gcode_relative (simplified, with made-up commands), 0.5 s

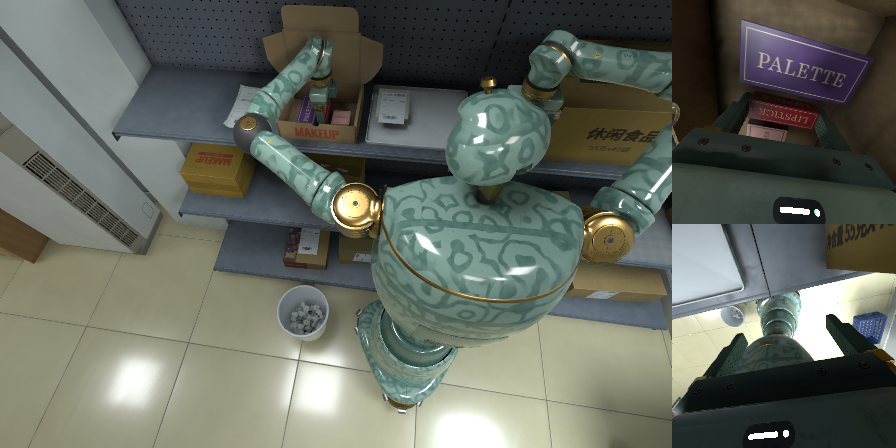R 329 -119 1251, 0 0 -100, 0 -100 0, 110. L 479 392 1125, 1 -1 -100, 100 -1 1, 84. Base. Camera -347 194 1932, 47 11 -87, 14 -99 -5

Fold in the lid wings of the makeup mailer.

T2 G91 G1 X-0.3 Y0.2 Z-4.4 A0.0 B0.0 C0.0 S97.6
